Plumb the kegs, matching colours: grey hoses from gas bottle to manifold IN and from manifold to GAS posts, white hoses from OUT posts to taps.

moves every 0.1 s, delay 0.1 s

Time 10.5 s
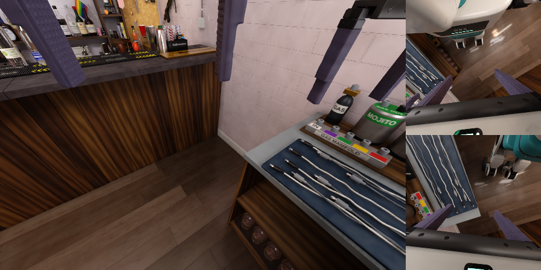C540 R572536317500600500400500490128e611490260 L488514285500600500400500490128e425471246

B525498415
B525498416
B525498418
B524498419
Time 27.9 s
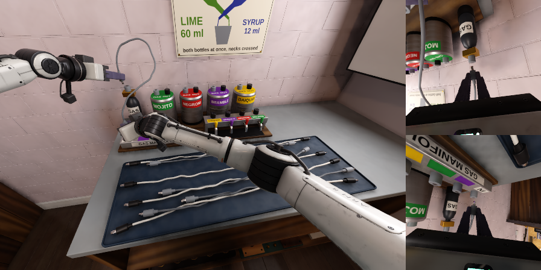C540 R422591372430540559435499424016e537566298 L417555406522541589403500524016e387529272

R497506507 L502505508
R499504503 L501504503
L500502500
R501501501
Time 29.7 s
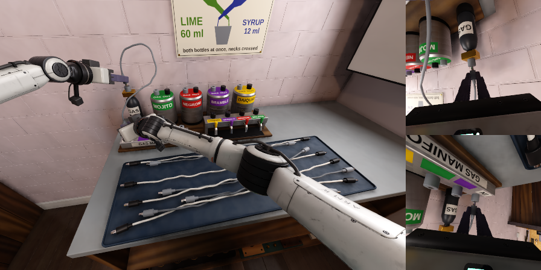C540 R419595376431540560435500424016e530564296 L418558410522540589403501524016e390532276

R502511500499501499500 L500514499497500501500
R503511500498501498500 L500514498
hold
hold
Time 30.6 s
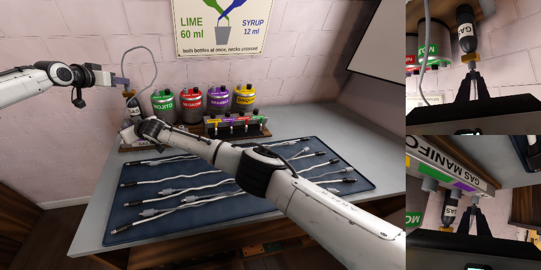C540 R419596376431540560434500424016e529565296 L417560411522540589403500524016e391534277

L499538496490500502500
R503509500 L499542496
R504513500496500497500 L500542496
R505518500495501496500 L499537496
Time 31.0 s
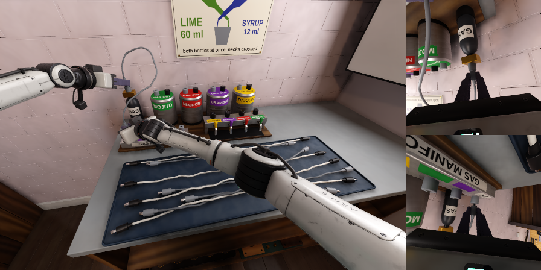C540 R419596376431539561434501425016e529565296 L417562411522540589403500523016e391533278

R506523500495501495500 L500527496493501501500
R506526500495501494500 L500515497495501501500
R507529500 L500507498497501500500
R508529500494502494500 L500501498499500500500
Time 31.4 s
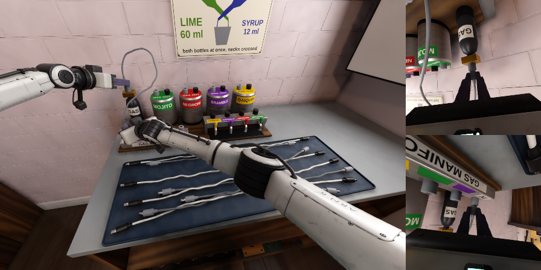C540 R419598376431540560435500424016e528565295 L417561411522540589403500524016e390534277

R509530500 L500500498
R508528500 L500500499499501499500
R506521500496501496500
R504512500498501498500
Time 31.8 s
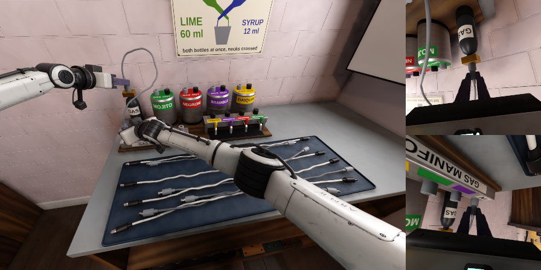C540 R419598376431540560435500424016e528565295 L417561411521540589403500524016e390534277

R502504499499501499500 L500498498
R501498499500500500500 L500497498500500500500
R500497499 L500496498
hold
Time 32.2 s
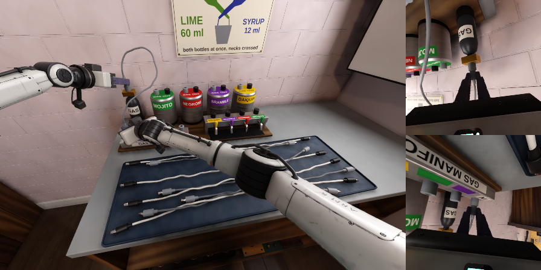C540 R419597375431540560435500424016e530566295 L418561410522540589403500524016e390533276

hold
R501497499501500500511 L500496498500500500511
hold
hold
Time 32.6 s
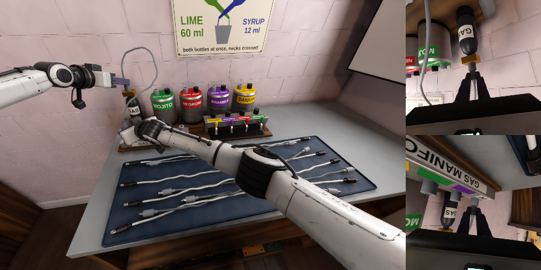C540 R419598375431540560435501424016e530565295 L418561410522540589403500524016e390533276

hold
hold
hold
R500501500
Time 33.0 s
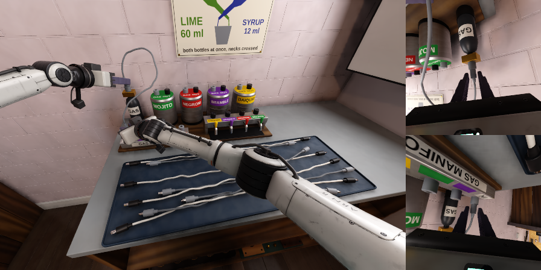C540 R419597375431540560435501424027e530565295 L418560410522540589403500524027e390533276

L500500500
hold
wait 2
R502499498 L499498494
R504498496 L497494487
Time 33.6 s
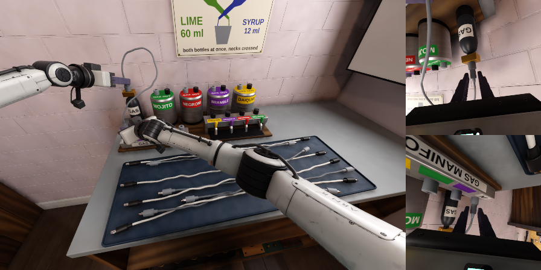C540 R419597375431540560435501424027e530566295 L418560410522540589403500524027e390533276

R508496493e515503505 L493488476e480486479
R512493491 L492485466e475484470
R515491488 L490481457e471487461
R516491486 L489479451e471491457
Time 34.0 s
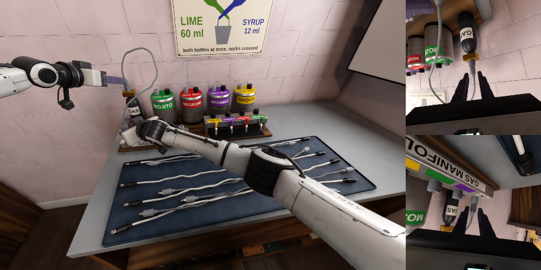C540 R423595373431540560435501424027e536567297 L415556400522540589403500524027e382528267

R518491485 L489478449e474495456
R520492485499499499500 L491479450499501501500e478500457
R526493485498498497500 L497483453497503503500e484500463
R534494484498497493500 L503487457494505505500
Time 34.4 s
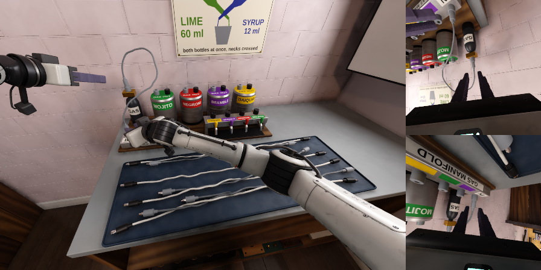C540 R432591365431541559435501424027e551570300 L410545376522541589403499524027e369525244

R545497484497495488500 L512493462491507508500
R554500485496493485500 L520499467489509512500
R561502489495492481500 L525507475486511515500
R565504494494491478500e540462505 L528513482484512516500
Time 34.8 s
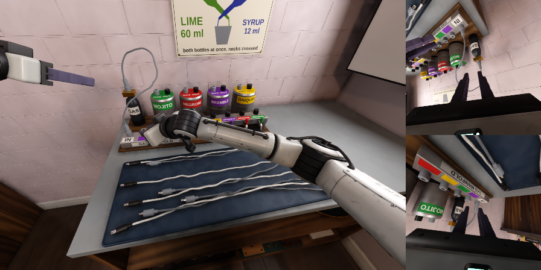C540 R453589358436556552442509419027e570561303 L416543360524555580407489535027e368522241

R566505500493490477500 L527519488483513517500
R566505505492489476500 L527524491482514518500
R567505507492489475500 L527525494482514519500e528477537
R568505508493489475500 L526525495482514519500e533477538
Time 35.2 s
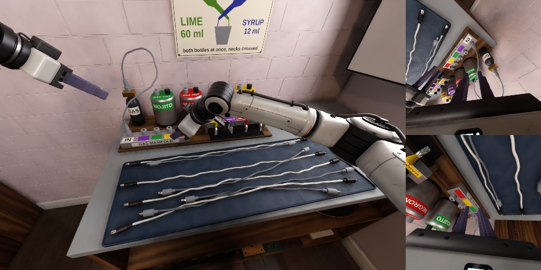C540 R478591358450577539457517411027e581550303 L426551355521576561419479554027e374516251

R568504508493489475500 L525524495482513519500
R568503509493489475500 L524524494482513519500
R568503509493489475500 L524524495483514519500
R569502509493490475500 L524524495483514518500
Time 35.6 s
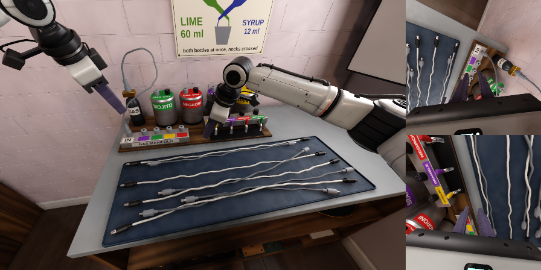C540 R512593361481596522482519403027e585540302 L438563352503595531442476578027e396507272

R569501509494490475500e496483501 L523523495483513518500
R568502509494490476500e498486500 L523523494484512517500
R565504508495492479500e502493499 L522526494486511516500
R562506507496493482500e506496498 L521529494488510513500
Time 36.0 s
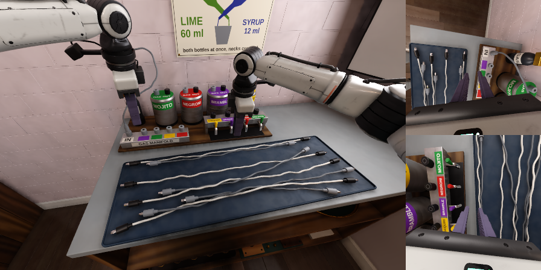C540 R541595365513598512503512401027e585535302 L449574350481598508465485592027e419509285

R559509505496494485500 L519533493491508510500
R555511503497496489500 L518535492493506508500
R553513502498497491500 L518538491494505507500e527517510
R551514502498497492500 L518539491495504506500
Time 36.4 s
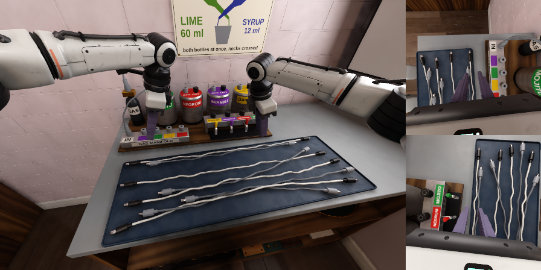C540 R564598366530595509512505401027e589535301 L456586347468595498476493597027e430515290

R545514502499497493500 L516535493496503505500
R537512501499497494500 L513530494496503504500
R526510500499498495500 L509522495497503503500
R516509500 L505516497
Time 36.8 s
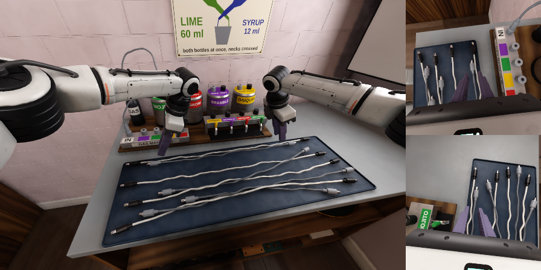C540 R584604367539592508517501401027e596538297 L463601343460591494482499598027e441525293

R507507501 L502510499
R502504501500500499500 L501507500500500500500
R500503500
L500502500
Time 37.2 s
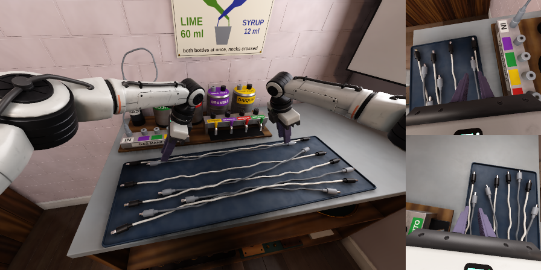C540 R588607367542591508518500402027e597539297 L464607343458591493483500599027e443528294

R500501500
hold
hold
hold
R510500501500500500480 L489500498500500500480
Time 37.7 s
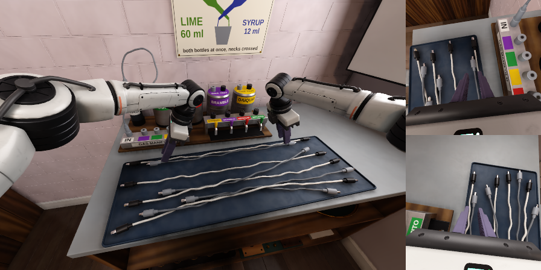C540 R588608367542591508517500402027e597539297 L464607343458591493483500599027e443528294

R521500502 L478500495500499500500e478492498
R530501503e512497493 L469501493e471490497
R534502504500499501500 L466503492e468493496
R534504504 L466505493500499500500e470494495
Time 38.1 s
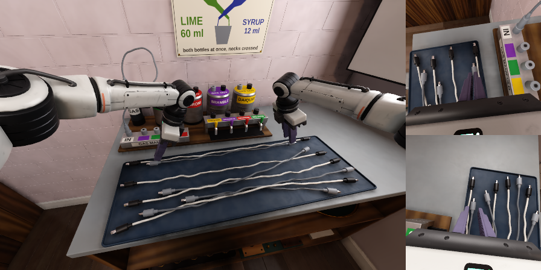C540 R596608368542591507517500402021e600539295 L456607341458591493483500598004e434525293

R530506504 L470507494
R521507503 L479507496
R511508501 L488508497
R505510500 L495511499
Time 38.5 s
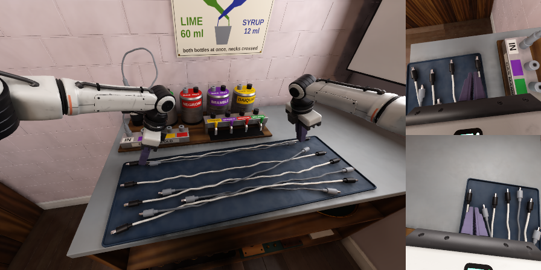C540 R609610369541591507518500402004e604540293 L443610338459591493482500598004e423524291

R502513500 L499513499
R500512501 L500511500
R499508501500500500506 L500508501500500500506
R499504503 L500505503
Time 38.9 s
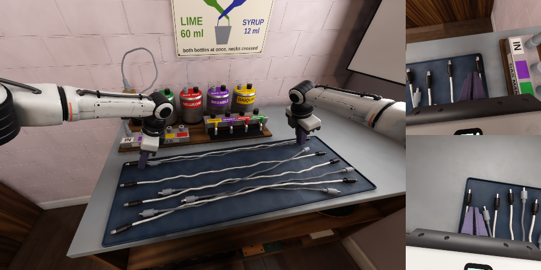C540 R610615369541591508518500402004e604542293 L442615338458591492482500598004e423527292

R498502505 L500502505
R496500504 L502500504
R494500501 L505500502
R493500499 L507500502
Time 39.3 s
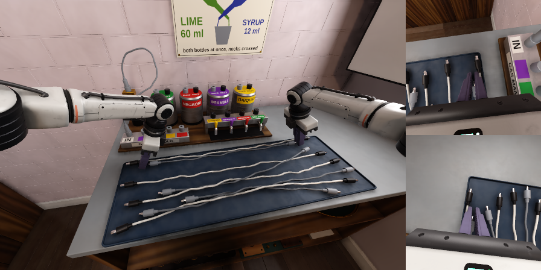C540 R609616371541591507518500402010e602543294 L442616339458591492482500598010e424528292

R493500498 L507500501
R496500495 L505500497
R500500493 L502500494
hold
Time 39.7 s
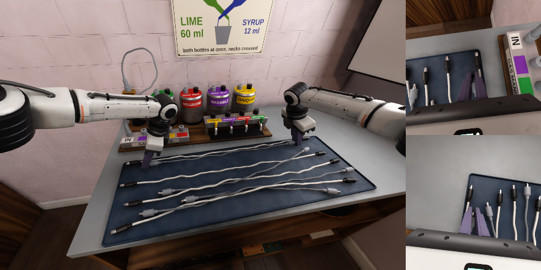C540 R607616370541591508518500402010e602543294 L445616339458591492482500598010e426529292

R501500498500500500513 L500500498500500500513
L500500500
hold
hold
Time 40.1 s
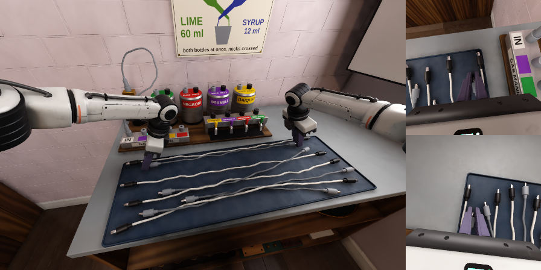C540 R607616368541591508518500402016e604542293 L445616338458591493482500598023e425528292

hold
hold
hold
R498500501 L502500501
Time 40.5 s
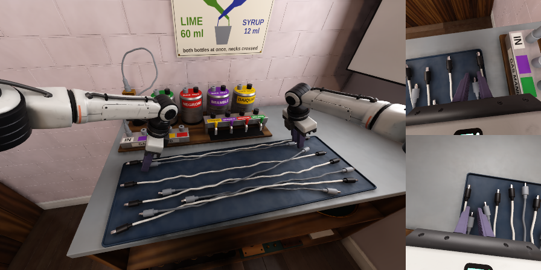C540 R607616368541591508518500402023e604542293 L445616338458591492482500598023e425528292

R495500501 L505500503
R490500500 L509500503
R487500498 L513500503
R485500497 L515500503
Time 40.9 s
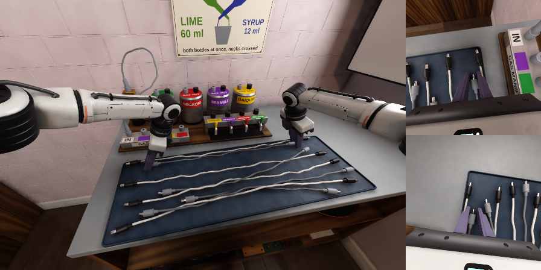C540 R603616368541591508518500402023e602543294 L449616339458591492482500598023e428529293

R486500497 L515500503e516502503
R490500498 L510500502e512500502
R495500499 L505500501
R498500500 L501500501
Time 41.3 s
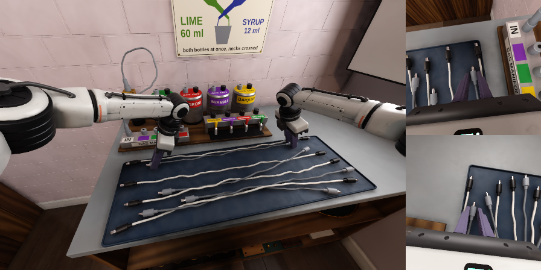C540 R599616367541591508518500402023e602543294 L453616340458591492482500598023e433530294

hold
R500500500
R500500500500500500477 L500500500500500500477
hold
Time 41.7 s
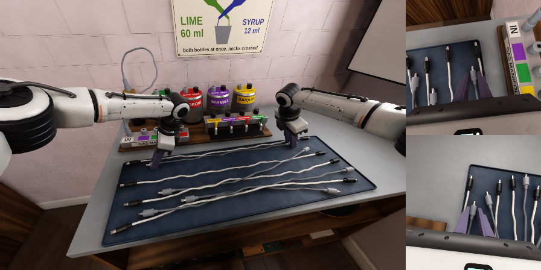C540 R599616367541591508518500402023e601543294 L453616340458591492482500598023e433530294

hold
hold
hold
hold
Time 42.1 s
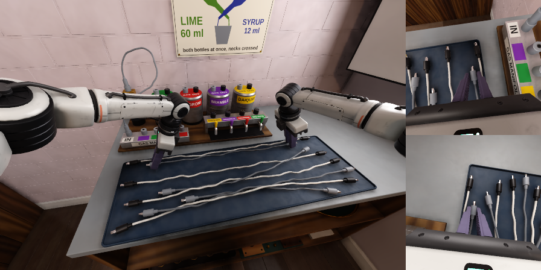C540 R599616367541591508518500402016e601543294 L453616340458591492482500598021e433530294

hold
hold
hold
hold
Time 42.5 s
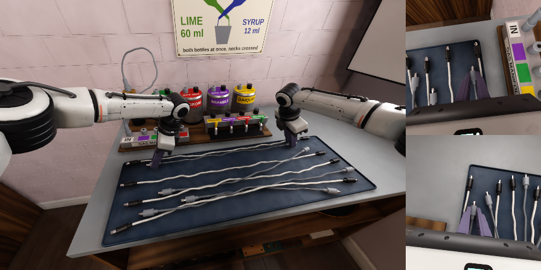C540 R599616367541591508518500402016e601543294 L453616340458591492482500598016e433530294

R499495500 L501495500
R496489499 L502488501500499500500
R490481498500502502500e500489500 L503478502501497498500
R483475497500504505500e498486500 L503468504502495495500
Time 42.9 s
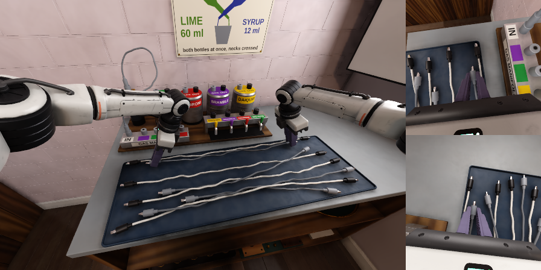C540 R597611367540591508517501401016e601540294 L454611341459591492480499598016e433527293

R471467495500507509500 L500458507504492492500
R462463494500511512500 L498450510505488489500
R456462493501514515500 L495446513507485486500e477475489
R452462493501515517500 L493444515508483485500e477475487
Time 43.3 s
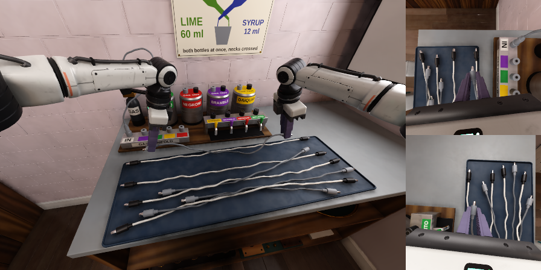C540 R581596365525597504501504400016e599535295 L453590345476597494463496593016e424517290

R450462493501515518500 L493443515508482485500e479478486
R449462494501515518500 L493443515508482485500e481482486
R449465493501515518500 L493447516509483485500e482484487
R447469493502514518500 L493453516510484485500e481486486
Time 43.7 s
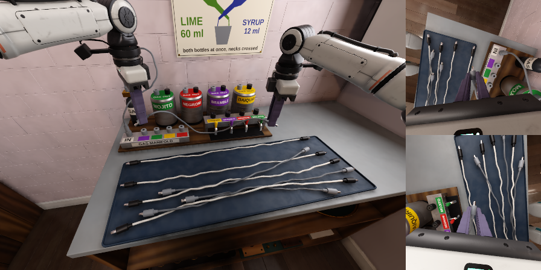C540 R562581362502600503480504402016e597531296 L451568351497600502441497581016e418510285

R444476492504513517500 L492461516512485487500
R442483491506512517500e506501497 L492470517513486488500
R440489490508511517500e508503496 L492478517514487489500
R438492490509511517500 L492484517515488490500
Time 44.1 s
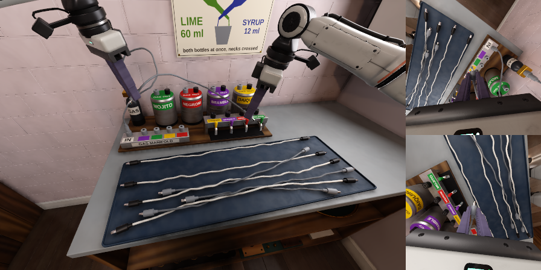C540 R537572359479597513461503408016e597529296 L447552358514597521424497565016e408505279

R437494490509511516500 L491486516516488491500
R438495490509510516500 L490486516516488491500
R438495489509510516500 L490486516516488491500e475501481
R439495489509510516500 L491486517515488491500e478501481
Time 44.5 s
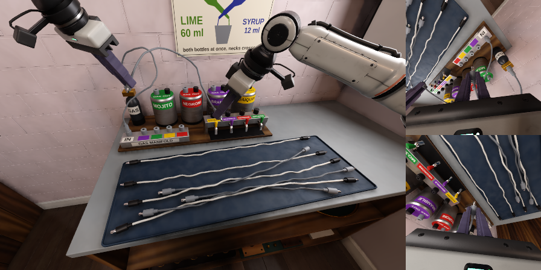C540 R510568354460586531446505416016e598532296 L443545365521586546413495548016e396506271

R440495491509510516500 L491487517515489491500
R442498495509510516500 L492489520516489491500
R446505503510508515500 L495494526516490492500
R452514512511506514500 L499500531515493493500
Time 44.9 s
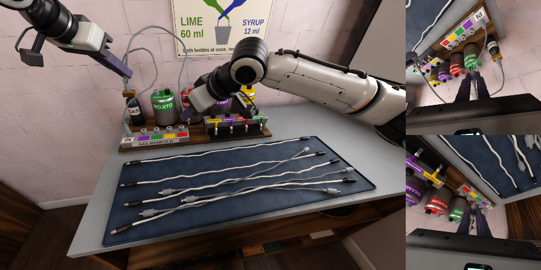C540 R481568352447568551432502427016e588538301 L440540376521567571405499530016e387509265

R459523522511505514500 L504507538515495495500
R465529529511504513500 L507512543515496496500e509511515
R470532532510503510500 L510514545514497496500e515511520
R473530532508502508500 L510514545512498497500
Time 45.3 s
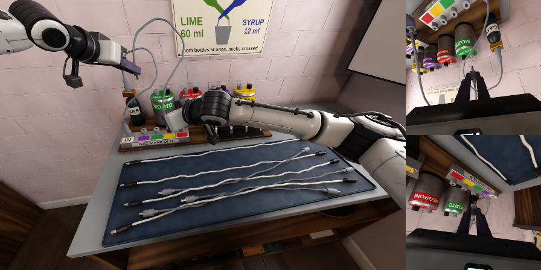C540 R464579363439548563428500431016e577554303 L443544393521549585403500524016e391514271

R477525529506502505500e475524499 L509513543508498498500
R481520525504502503500e476516499 L508513539505498499500
R484515521e478508500 L506514532503499500500
R487512519e479503501 L504518524
